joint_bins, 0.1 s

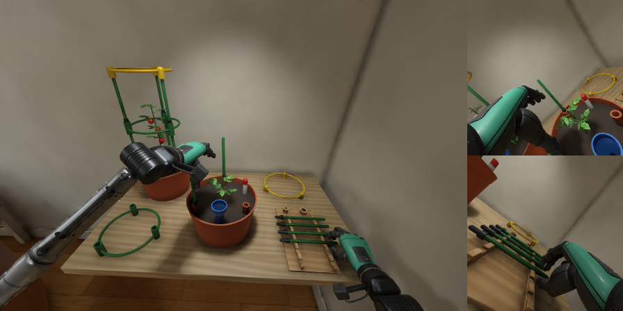R joints -15 21 13 111 15 -13 9, 502 -377 37, 62 -7 -78, 77 -9 63, 19, tips 15 30 124, 24 64 126, 6 64 125, -10 40 66, -21 39 60. L joints 56 32 -39 112 29 -64 29, 607 48 286, 42 -20 -89, -81 37 -46, 96, tips 15 9 124, 21 -102 125, 4 -103 125, -13 -103 122, -27 -98 105. Torso joints 201. Base. Head -4 19. Camera 174 -7 574, 87 -7 -49, -7 -100 1

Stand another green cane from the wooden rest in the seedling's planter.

130 128 127 125 128 129 128 25 128 128 128 128 128 128 128 128 128 128 128 128 128 128 128 128 128 128 128 128 128 128 255 128 128 128 128 128 128 128 128 128 128 128 128 128 128 128 128 128 128 128 128 128
